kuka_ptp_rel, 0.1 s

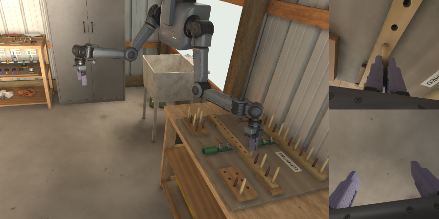R joints 33 -2 14 70 -38 -105 26, 595 -265 170, 0 0 -100, 0 100 0, 94. L joints 4 11 92 90 28 -85 -34, 12 749 108, 2 27 -96, -100 6 0, 11. Torso joints 607. Base. Camera 984 1277 870, -50 -70 -50, -84 54 9

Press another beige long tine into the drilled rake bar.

R: PTP_REL {A1 0.02, A2 0.00, A3 -0.04, A4 -0.06, A5 0.02, A6 0.05, A7 0.03}
L: PTP_REL {A1 -0.15, A2 0.11, A3 -0.21, A4 0.17, A5 0.09, A6 -0.31, A7 0.15}
L: GRIP(0.0)
